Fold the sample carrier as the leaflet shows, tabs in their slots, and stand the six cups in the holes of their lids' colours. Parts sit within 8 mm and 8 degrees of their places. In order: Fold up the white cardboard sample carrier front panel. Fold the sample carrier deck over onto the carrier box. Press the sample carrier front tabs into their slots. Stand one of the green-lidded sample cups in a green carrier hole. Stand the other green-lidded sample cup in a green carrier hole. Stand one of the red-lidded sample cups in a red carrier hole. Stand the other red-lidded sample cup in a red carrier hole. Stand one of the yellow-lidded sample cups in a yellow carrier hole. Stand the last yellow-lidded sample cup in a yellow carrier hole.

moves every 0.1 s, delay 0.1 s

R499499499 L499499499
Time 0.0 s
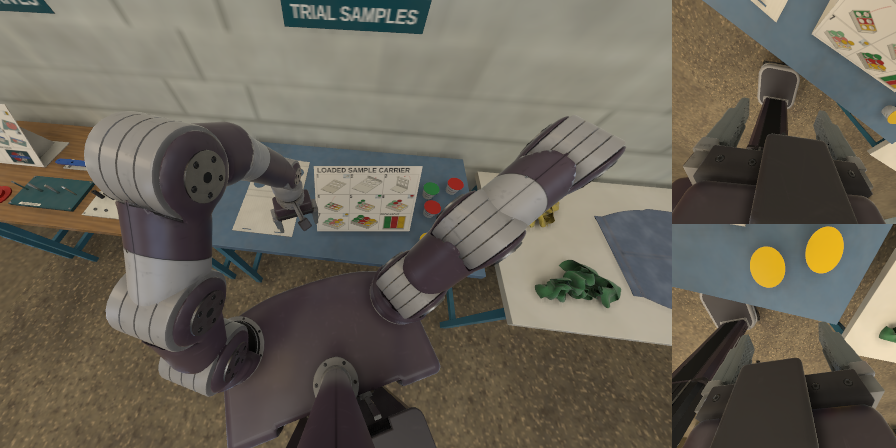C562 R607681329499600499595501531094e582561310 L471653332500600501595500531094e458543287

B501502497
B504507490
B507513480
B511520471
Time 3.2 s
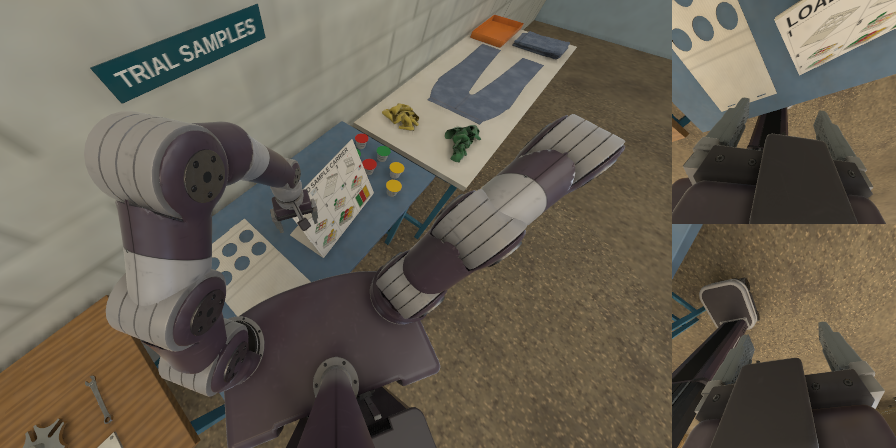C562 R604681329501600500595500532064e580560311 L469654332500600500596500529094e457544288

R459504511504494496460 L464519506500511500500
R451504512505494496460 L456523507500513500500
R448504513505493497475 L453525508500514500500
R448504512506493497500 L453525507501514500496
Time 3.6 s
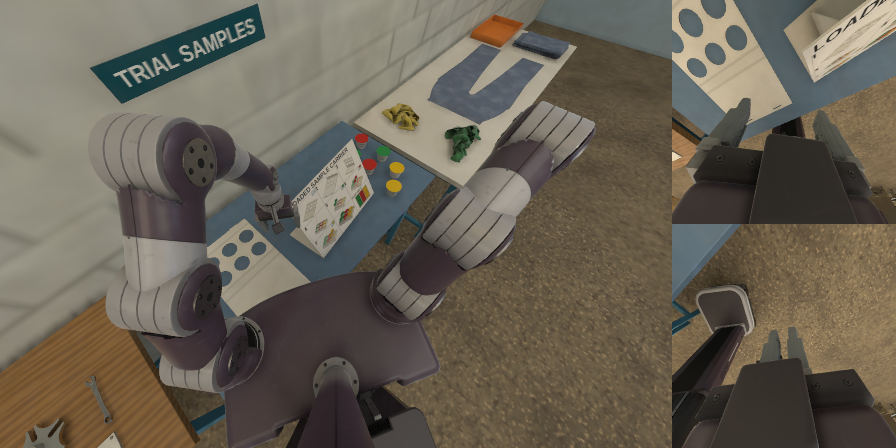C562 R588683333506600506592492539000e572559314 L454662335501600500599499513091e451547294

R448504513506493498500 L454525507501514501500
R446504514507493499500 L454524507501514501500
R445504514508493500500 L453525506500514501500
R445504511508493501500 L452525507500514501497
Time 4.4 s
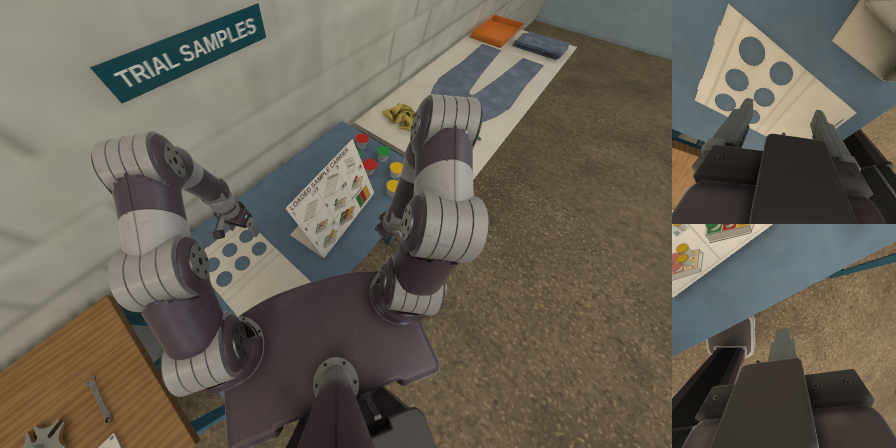C562 R543687341504596527581481555000e542562325 L414685342501600500596499471084e427566308

R445503487507491507500 L454525508501514501500
R445504484506491508500 L454525508500514501500
R446504483505491509500 L454525508500514501500
R446503482504491511500 L454526508501514501496
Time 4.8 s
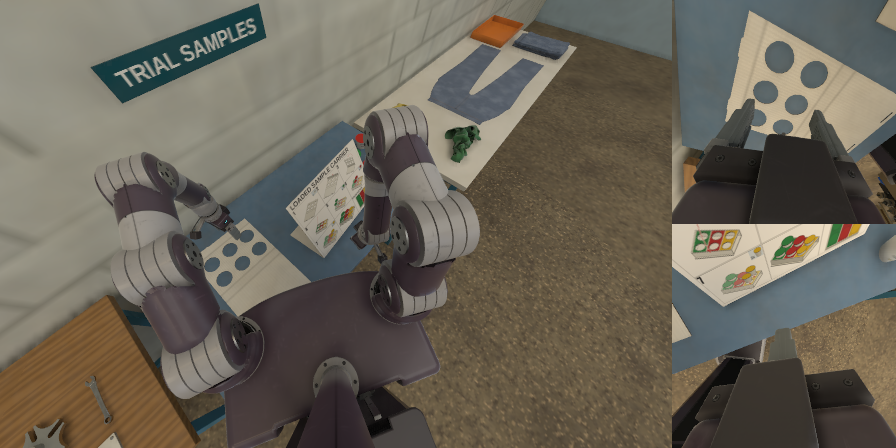C562 R517689335490593537575483564000e519567323 L392697346501600499586499449080e410583311

R446503482503491511500 L458530507501514501500
R446504483502491511500 L464535506501514501500
R445505485501491511500 L474540505501509501500
R445505487501491511500 L484541503
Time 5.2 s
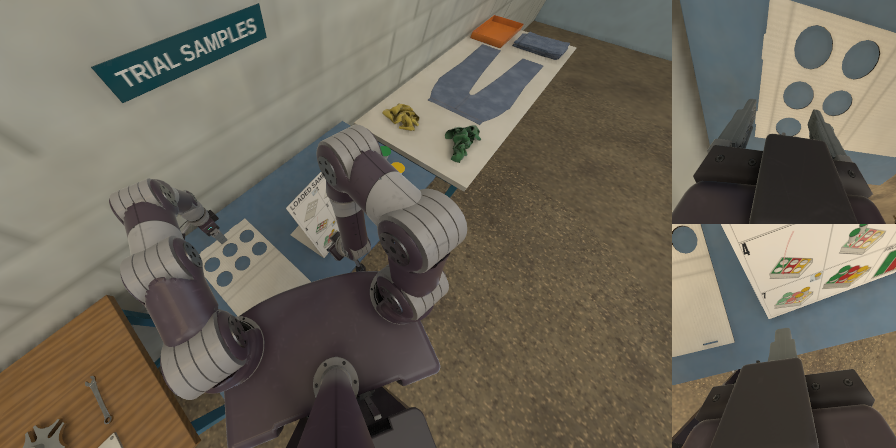C562 R494691328472588538569491572000e502572315 L376713349501600499575498434076e402603311

R445507489501490510500 L492535502
R446508491500490509500 L498526500
R447508494501491509500 L501513500
R447509497502492509500
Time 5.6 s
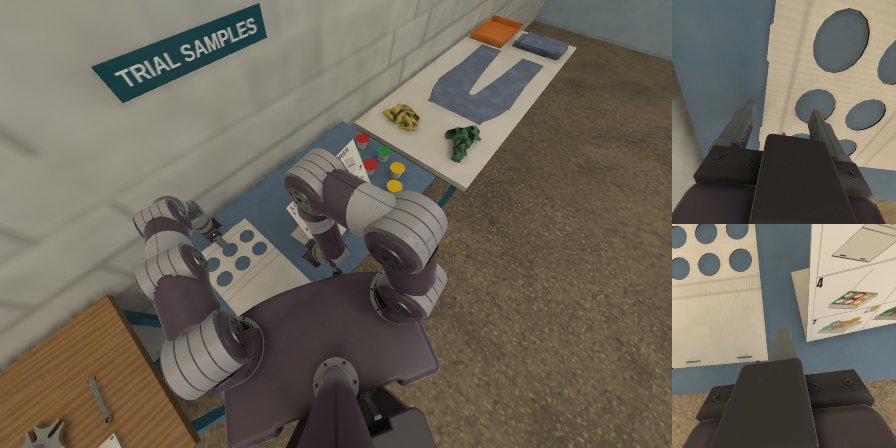C562 R473694324458584535560497580000e492576309 L374724349501600499575499434076e401615311

R446509499502492508500
R446510499502492507500 L501499499
R447510499502492507500
R447509500503492507500
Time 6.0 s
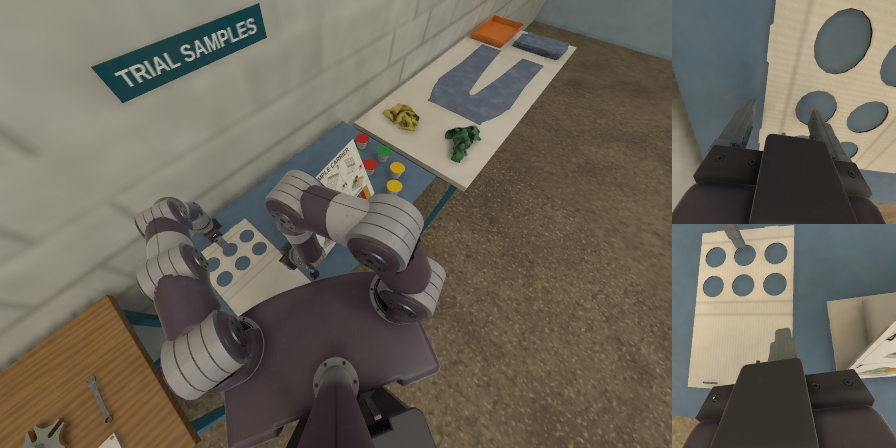C562 R446700324444577531550500587000e481586304 L374725349500600500575500434076e401616311

R448510501503493506500
R448512502503494505500
R449514504503494504500
R451516506502495502500
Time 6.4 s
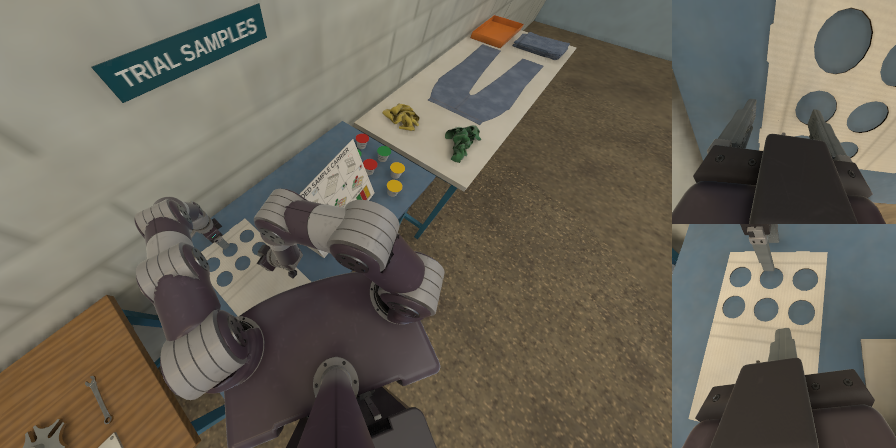C562 R423706325436571529541500591000e474597302 L374725349500600500575500434076e401616311

R453518509500497500500
R455520511498499498500
R458520512498499497500
R461519512499499497500
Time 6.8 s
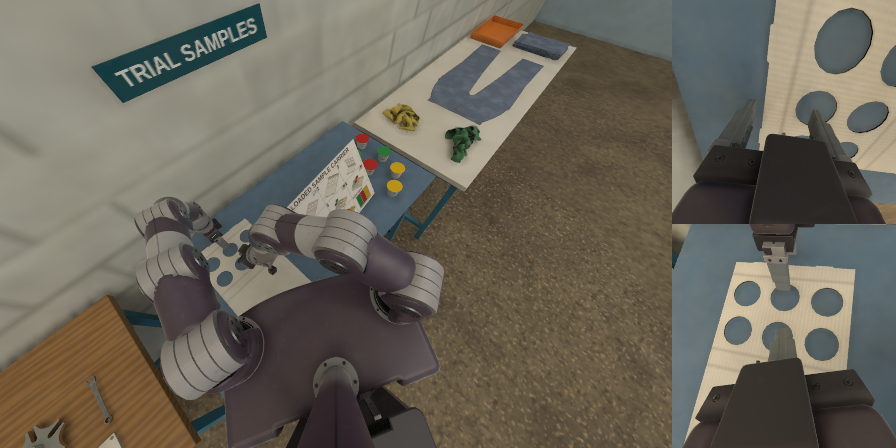C562 R405714329437573527539500592000e470607302 L374725349500600500575500434076e401616311

R468516511499499498500
R476512508499499498500
R488505505
R497500501
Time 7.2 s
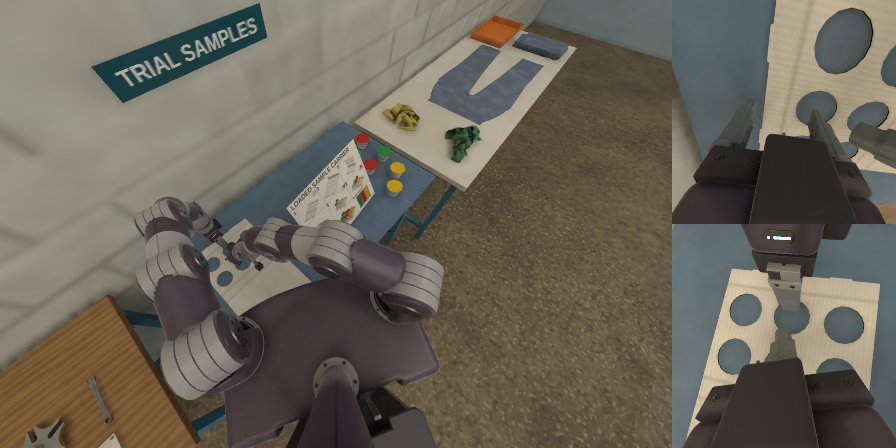C562 R392721333440576524537500593000e467622303 L374725349500600500575500434076e401616311

hold
hold
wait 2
R502498500 L502498499
hold
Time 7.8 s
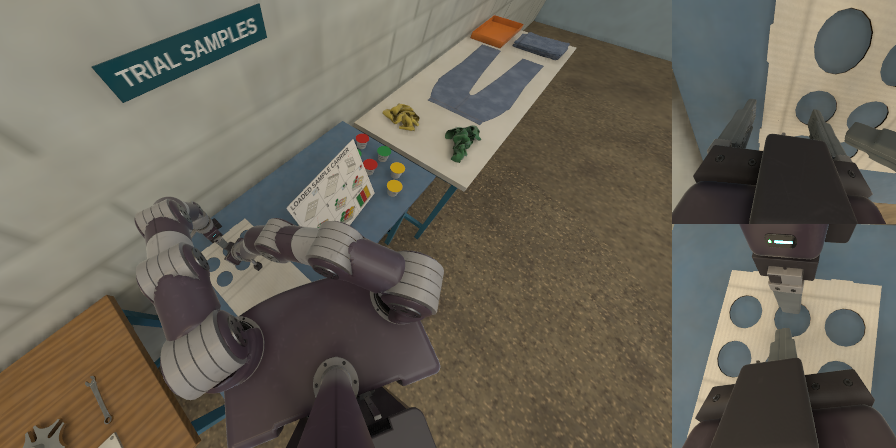C562 R392721333440576525537500593000e467622303 L374725349500600500575500434076e401616311

hold
R502499499
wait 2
L501500500
R501500499 L501502501
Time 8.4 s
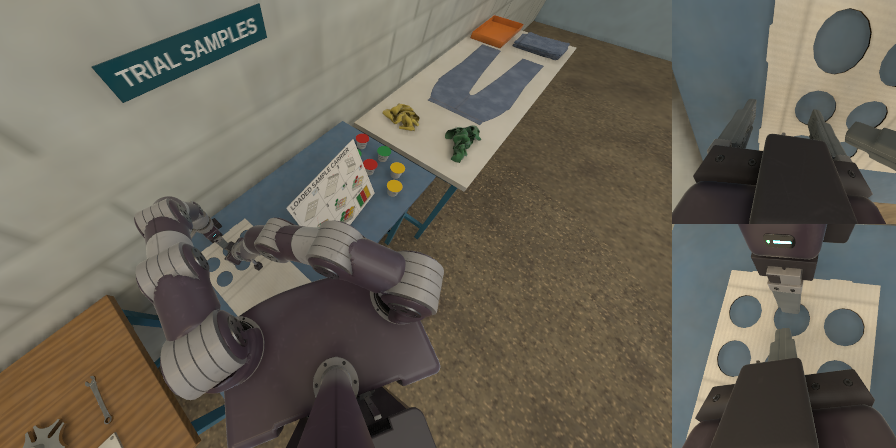C562 R392721333439576525538500593000e467622303 L374725349500600500575500434076e401616311

R501501499 L501503501
R501501499 L500503501
R501501499 L500503502
R501503499 L501504501
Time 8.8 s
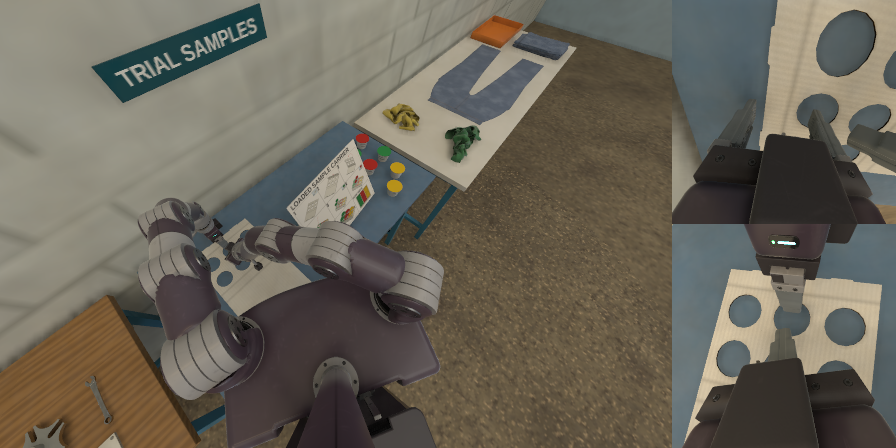C562 R392722333440576525538500593000e467623303 L374726350500600500575500434076e402619311

R501504499 L501504501
R501504499 L501504500
R501504499 L501503499
R501504498 L501503499
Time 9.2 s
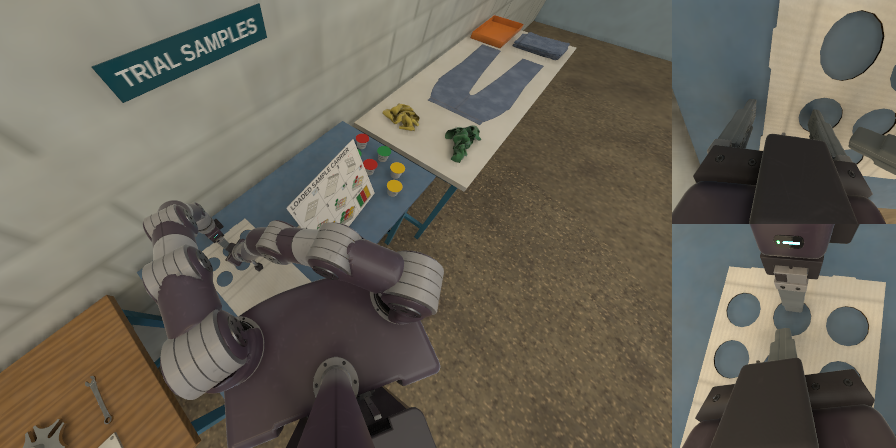C562 R392724333440576525538500593000e467625303 L374729351500600500575500434076e402621311

R501504498 L501504499
R500504499500500501500 L501503499
R501504499 L501503499
R502497500500500500500 L501498499
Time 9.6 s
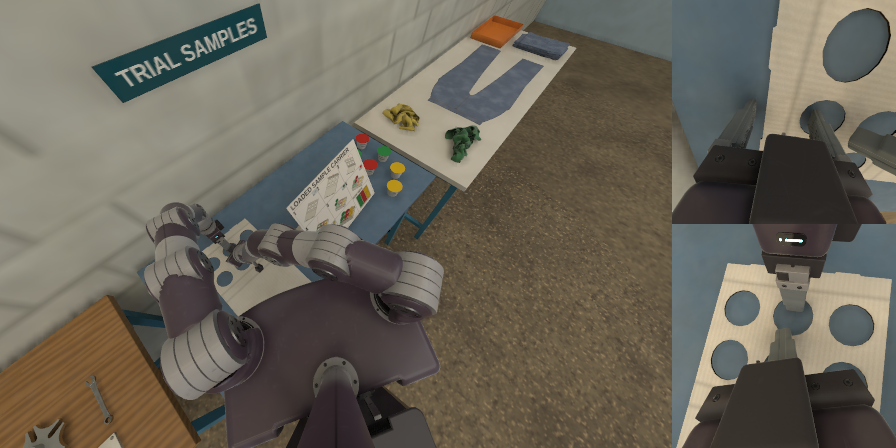C562 R391726332439575525538500593000e467629303 L373730351500600500575500434076e402624311

hold
L501499500
hold
hold
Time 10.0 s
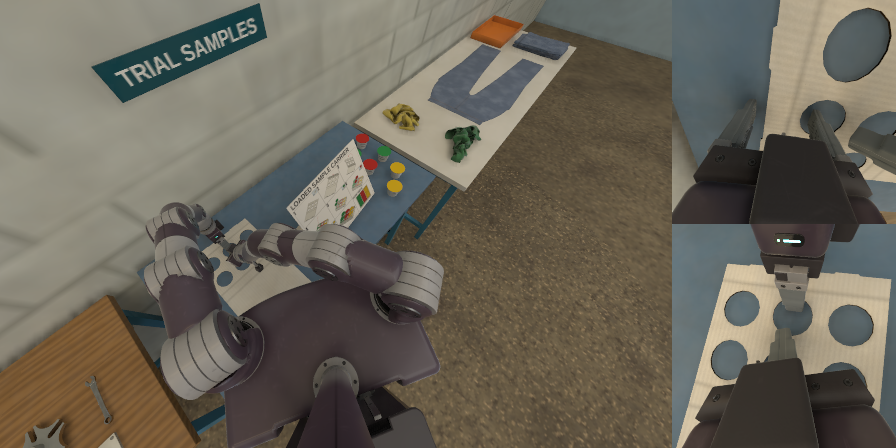C562 R391726332439576525538500593000e468627302 L374730351500600500575500434076e402623310

hold
R501503499 L503498498500501501494
R501507499 L503498496500501501490
R501506498501499500500
